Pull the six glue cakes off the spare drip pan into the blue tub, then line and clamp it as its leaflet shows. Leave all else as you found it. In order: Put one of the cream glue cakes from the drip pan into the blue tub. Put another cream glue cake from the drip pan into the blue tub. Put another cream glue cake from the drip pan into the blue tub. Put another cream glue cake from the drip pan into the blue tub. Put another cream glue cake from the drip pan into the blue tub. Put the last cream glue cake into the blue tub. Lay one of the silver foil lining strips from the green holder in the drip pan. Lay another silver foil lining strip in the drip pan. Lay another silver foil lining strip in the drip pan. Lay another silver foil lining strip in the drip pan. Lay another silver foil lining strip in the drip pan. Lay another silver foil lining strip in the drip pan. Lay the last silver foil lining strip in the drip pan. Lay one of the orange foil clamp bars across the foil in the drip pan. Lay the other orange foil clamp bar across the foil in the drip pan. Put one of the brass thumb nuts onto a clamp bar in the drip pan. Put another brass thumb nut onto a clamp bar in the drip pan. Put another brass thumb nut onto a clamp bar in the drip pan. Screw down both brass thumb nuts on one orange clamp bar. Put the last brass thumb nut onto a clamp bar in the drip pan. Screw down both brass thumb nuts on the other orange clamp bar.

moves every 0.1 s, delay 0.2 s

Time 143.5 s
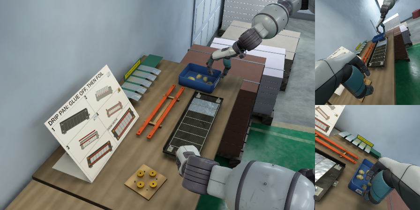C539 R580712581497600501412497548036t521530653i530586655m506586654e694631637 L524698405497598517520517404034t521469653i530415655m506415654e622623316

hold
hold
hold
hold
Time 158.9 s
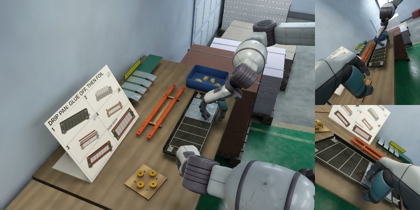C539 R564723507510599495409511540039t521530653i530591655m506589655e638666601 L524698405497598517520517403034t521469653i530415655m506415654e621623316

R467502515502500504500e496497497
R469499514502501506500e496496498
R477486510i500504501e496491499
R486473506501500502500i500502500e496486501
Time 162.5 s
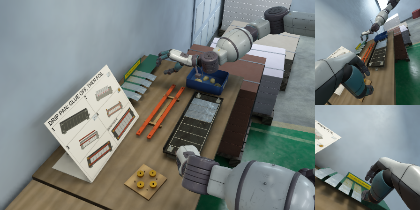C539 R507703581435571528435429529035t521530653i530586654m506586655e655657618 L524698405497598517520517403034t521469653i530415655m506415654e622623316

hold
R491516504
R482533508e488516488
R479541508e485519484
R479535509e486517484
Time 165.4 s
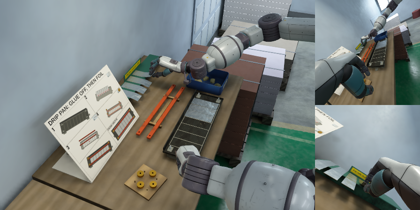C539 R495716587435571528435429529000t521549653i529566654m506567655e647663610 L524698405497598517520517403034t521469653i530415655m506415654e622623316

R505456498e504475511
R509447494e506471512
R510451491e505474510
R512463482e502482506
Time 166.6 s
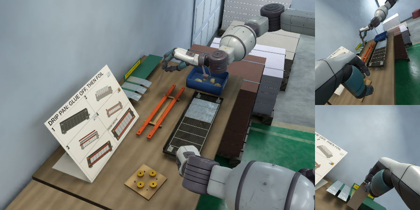C539 R513689555435571528436429529000t521550653i530567654m506566654e647651614 L524698405497598517520517403034t521469653i530415655m506415654e621623316

R524501449e481509481
R525500448e479509478
R525501448e478510475
R524502450e478510474
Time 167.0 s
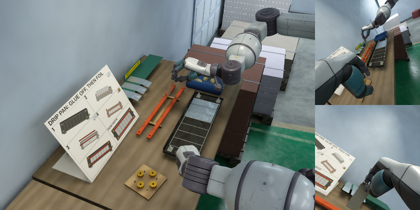C539 R523688534435570528436429529000t521550653i530567654m506566654e640654607 L524698405497599517520517403034t521469653i530415655m506415654e621623316

R522502453e478510473
R519504460e481510475
R516505468e486509479
R511506480
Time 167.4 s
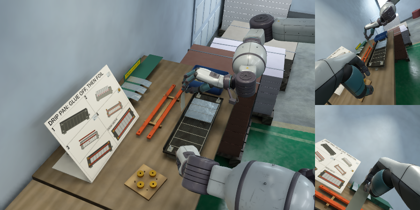C539 R533689513435571528435429529000t521550653i530567654m506566654e631658597 L524698405497599517520517403034t521469653i530415655m506415654e621623316

R507509489
R505511495
R503510497
R501506499
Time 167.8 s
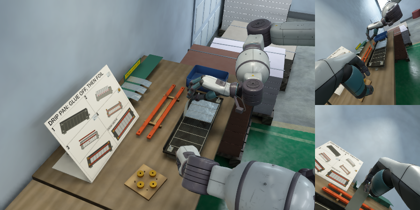C539 R538692505435571528435429529000t521550653i530567654m506566654e627662591 L524698405497598517520517403034t521469653i530415655m506415654e621623316

hold
hold
hold
hold
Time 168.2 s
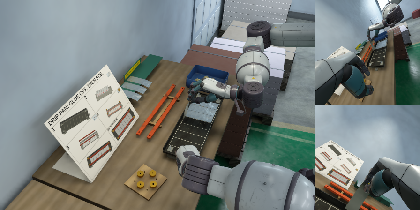C539 R538694505435571528435429529000t521550653i530567654m506566654e628664590 L524698405497598517520517403034t521469653i530415655m506415654e622623316

R498508502501499500500
R496515503502498499500e501501502
R500519501501498497500e501503501
R506519498500499496500e503506500
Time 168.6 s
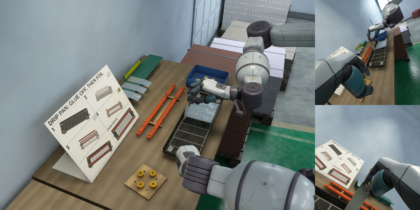C539 R538697505435571528435429528000t521550653i530567654m506566654e628664590 L524698405497598517520517403034t521469653i530415655m506415654e622623316

R513518495498500493500e503508499
R517517493496500491500e504509500
R519516492494500488500e504509501
R517513493494500486500
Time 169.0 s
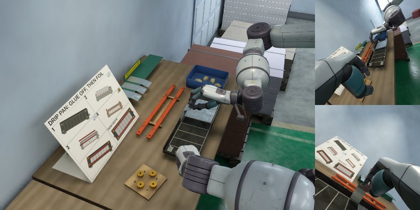C539 R541705504441576526429435528000t521550653i530567654m506566654e629666590 L524698405497598517520517403034t521469653i530415655m506415654e622623316

R513513495494500484500
R509513496493500483500
R506512497492500483500e503503502
R505512498492500482500t500509497i500493497e502501501
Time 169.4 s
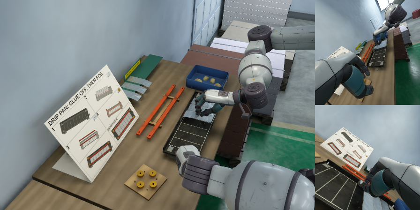C539 R549712501458589519417454533000t521550653i530567654m506566654e630670591 L524698405497598517520517403034t521469653i530415655m506415654e622623316

R503512499493500482500e501502501
R502513499493500483500e501503500
R500512500492500483500e501503500
R499509501492500483500
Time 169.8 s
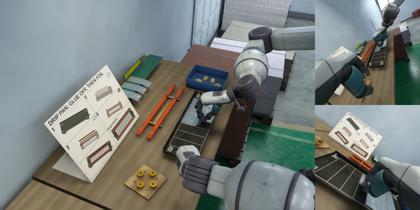C539 R552718499483598508409481537000t521549653i530566654m506566654e631672591 L524698405497598517520517403034t521469653i530415655m506415654e622623316

R500510500494500486500
R500510500496500491500
R500509500498500495500
R500507500t500508498i500496499m500498499
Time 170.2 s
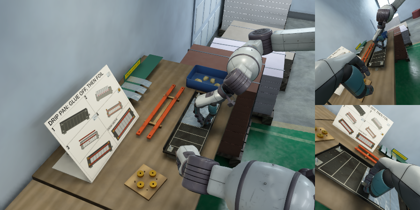C539 R553722499505600498407506537000t521549653i530566654m506566654e632673590 L524698405497598517520517403034t521469653i530415655m506415654e622623316

R501505500t500504499i500499500m500500501
R502504500t500502499i500501500m500501501
R503503499t500501499i500502500m500502501
R504503499t500501499i500503500
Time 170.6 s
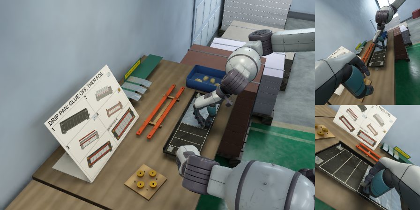C539 R553724499508600496408509537000t521546654i530565654m506565654e632674590 L524698405497598517520517403034t521469653i530415655m506415654e621623316

R504502498t500501499m500503500
R505502498t500499499i500504500m500504500
R505501498t500494499i500508500m500511500
R505501498t500489500i500513501m500512501
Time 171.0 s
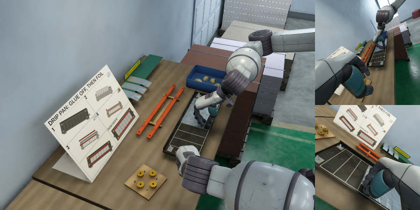C539 R554724498508600496408508537002t521545653i530568654m506567654e632675590 L524698405497598517520517403034t521469653i530415655m506415654e621623316

R505501498t500484500i500517501m500513501
R504502498t500482500i499520501m500516501
Ri499518501m500516501
R501502500t500498500i500514501m500505500
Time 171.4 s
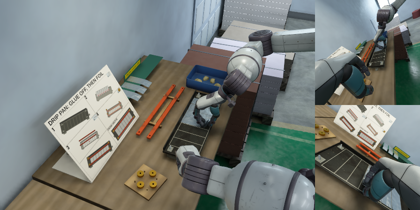C539 R555724498508600496408508537025t522535653i530581653m506580654e632675590 L524698405497598517520517403034t521469653i530415655m506415654e621623316

Rt500504501m500500501
Ri500506502m500496501
Ri500504501m500496500
R501503500t500498500i500507501m500501500
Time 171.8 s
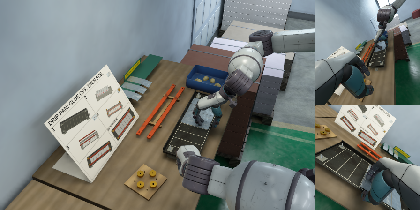C539 R556724497508600496407508537041t522529653i530592653m506588654e632675590 L524698405497598517520517403034t521469653i530415655m506415654e622623316

R507502498500501499500t500497500e499499499
R512502496500502498500e499500499
R514502494499503497500i500501501e500503497
R510502496499502497500t500502500i500498500m500498500
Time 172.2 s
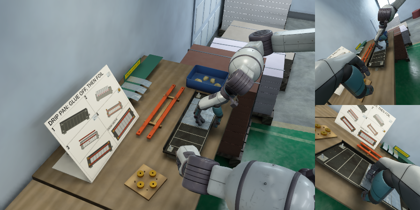C539 R558723496508600496408509538045t521528653i530598655m506588655e632675590 L524698405497598517520517403034t521469653i530415655m506415654e621623316

R492502504500501497500
R474503511t500505499i500499499
R465502514501500500500t500509498i500498500m500497499
R465502515501500502500t501512498i500497500m500496499e495492499
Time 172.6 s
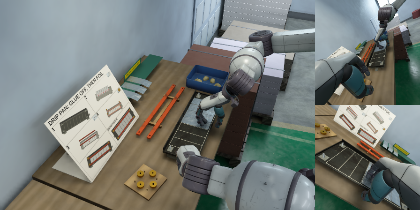C539 R558723496511599495409512540042t522529654i530596654m506587655e632675590 L525698405497598517520517403034t521469653i530415655m506415654e621623316

R466502515502500504500t501510498i500496500m500496499e495492499
R469498513502500506500i500497500e496493499
R479483509t499490502i500495501m500503501e495489500
R488472506e494485501
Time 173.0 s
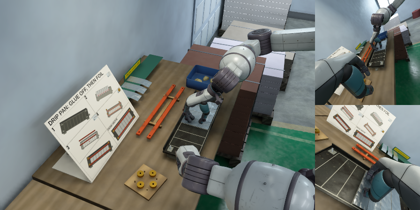C539 R543723503508600497409508540025t523541651i530591654m506583654e630673589 L524698405497599517520517403034t521469653i530415655m506415654e621623316

R495480502
hold
hold
hold
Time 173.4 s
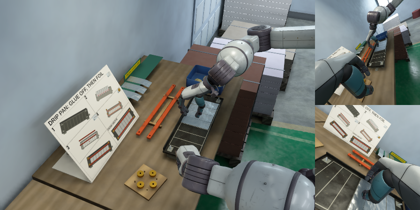C539 R538715505505600497409506540035t521531653i530586655m506586655e628668589 L524698405497598517520517403034t521469653i530415655m506415654e621623316

hold
R496497508504500507500
R492493516506500514500
R492492518507500516500
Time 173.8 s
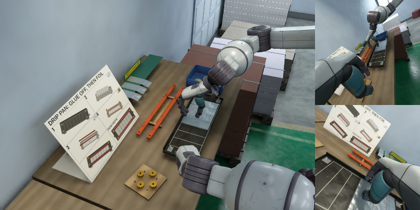C539 R538715505503600498409504540035t521530653i530586655m506586655e628668589 L524698405497598517520517403034t521469653i530415655m506415654e621623316

R492493518507500516500
R491493518507500517500e509497512
R491494517507500517500e509497511
R491494518507500517500e510500510
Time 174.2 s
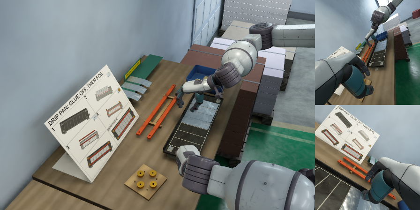C539 R533711514480598509411478539035t521530653i530586655m506586655e632667594 L524698405497598517520517403034t521469653i530415655m506415654e622623316

R492494517507500516500e510503509
R491494518507500516500e509504509
R490494518507500517500e509504508
R490495520507500516500e509503508
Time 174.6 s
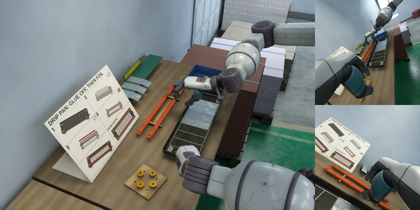C539 R528708522457588519419453536035t521530653i530586655m506586655e636667598 L524698405497598517520517403034t521469653i530415655m506415654e622623316

R488496522506500514500e510502508
R484497527504500511500e510501509
R480498533503500508500e510497510
R477499539e510494512
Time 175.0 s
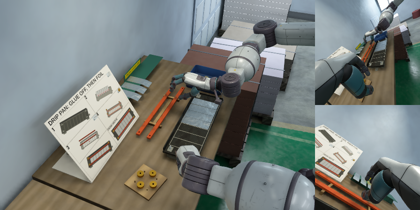C539 R523705531439575527432433530035t521530653i530586655m506586655e640668602 L524698405497598517520517403034t521469653i530415655m506415654e621623316

R474498542e509492512
R473499544e508491511
R473499544e507491509
R474498544e506492507
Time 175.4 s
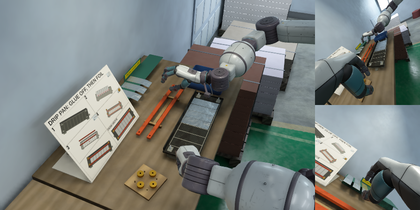C539 R512704548436571529435429529035t521530653i530586655m506586655e644666606 L524698405497598517520517403034t521469653i530415655m506415654e622623316

R476499542e504493506
R485499526
R495501508
hold
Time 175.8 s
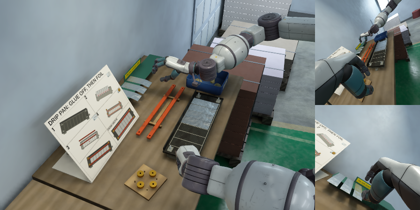C539 R502703567436571529435429529035t521530653i530586655m506586655e646662610 L524698405497598517520517403034t521469653i530415655m506415654e622623316

R500500499
hold
hold
hold
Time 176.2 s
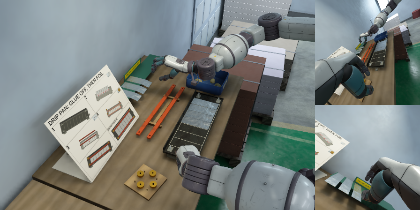C539 R501703567435571528435429529035t521530653i530586655m506586655e646662610 L524698405497598517520517403034t521469653i530415655m506415654e622623316

hold
R492515504
R483531507e491514487
R479539508e489517484
R479534509e489515484
R483524508e491512486
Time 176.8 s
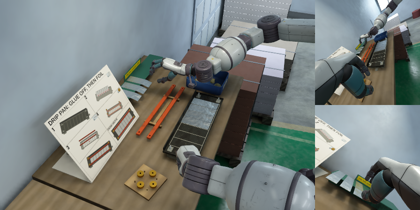C539 R498710568436571528435430529035t521530653i530586655m506586655e644665607 L525698405497599517520517403034t521469653i530415655m506415654e622623316

R485510507e492506489
R486504506500500501500e492502491
R488505505t500503500i500497500m500498500e492502492
R492500503t500506500i500494500m500495500
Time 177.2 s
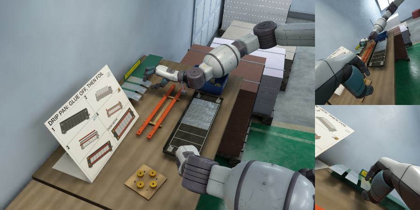C539 R489720572435571528435429529035t521530653i530586655m506586655e640669601 L524698405497599517520517403034t521469653i530415655m506415654e622623316

R498496501t500506500i500494500m500495500
R503495499t500505500i500494500m500495500
R504494499t500505500i500494500m500495500
R503494499t500504500i500494500m500495500
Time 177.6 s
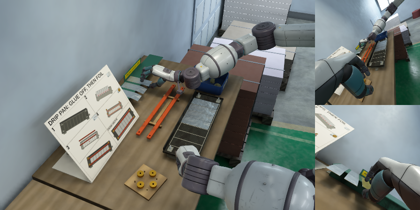C539 R486721574435571528435429529026t521535653i530581655m506582655e638669599 L524698405497598517520517403034t521469653i530415655m506415654e622623316

R503496499t500505500i500494500m500495500
R502496499t500505500i500494500m500495500
R502495499t500505500i500494500m500495500
R503494498t500505500i500493500m500494500
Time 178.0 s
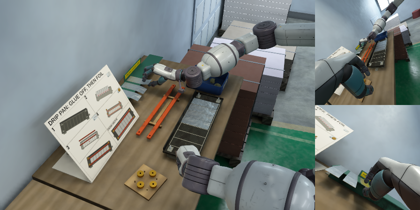C539 R488718573435571528436429529014t522540653i530574655m506576655e639669601 L524698405497598517520517403034t521469653i530415655m506415654e622623316

R503495499t500505500i500494500m500494500
Rt500505500m500494500
Rt500505500m500495500
R500500500t500504498i500494498m500499499
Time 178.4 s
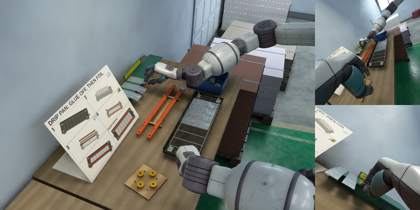C539 R489716573435571528436429529001t522546654i530567656m506569655e640668602 L524698405497598517520517403034t521469653i530415655m506415654e622623316

Rt500508497i500491497m500499498
Rt501512495i500489496m500498497
hold
Rt501513496m500497499
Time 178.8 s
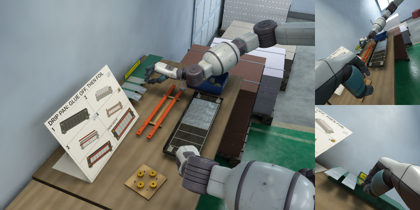C539 R489716573435571528436429529000t522547654i530565655m506567654e640668602 L524698405497598517520517403034t521469653i530415655m506415654e622623316

hold
R501496500t501512496
R502477499e500486507
R504457498e501475511
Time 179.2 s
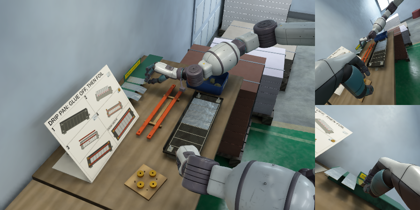C539 R489716573435571528436429529000t522548653i531564655m505567654e640668602 L524698405497598517520517403034t521469653i530415655m506415654e622623316

R506449496e502472512
R511448490e503474512
R515461483e502482508
R517474474e500489503
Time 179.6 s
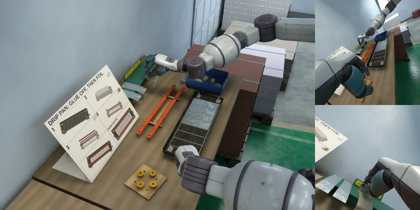C539 R490701572435570528436429529000t522549653i531563655m505566654e641659606 L524698406497598517520517403034t521469653i530415655m506415654e621623316

R520488463e497497498
R524497456e495503494
R527501452e492506491
R528499451e490506489
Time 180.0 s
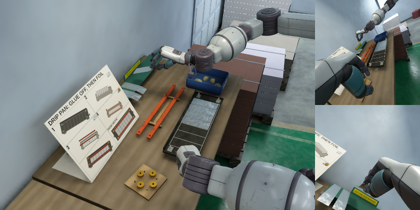C539 R498688561435570528436429529000t522548653i531563655m505566654e641654608 L524698405497598517520517403034t521469653i530415655m506415654e622623316

R528501451e488508487
R527501451e487508484
R527502451e485509482
R526501451e483508479
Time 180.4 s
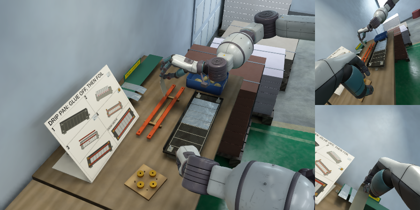C539 R510688540435570528436429529000t522548653i531563655m505567654e638657604 L524698405497598517520517403034t521469653i530415655m506415654e621623316

R525502450e481510476
R524500449e480509472
R523502450e480510470
R521501453e480509469
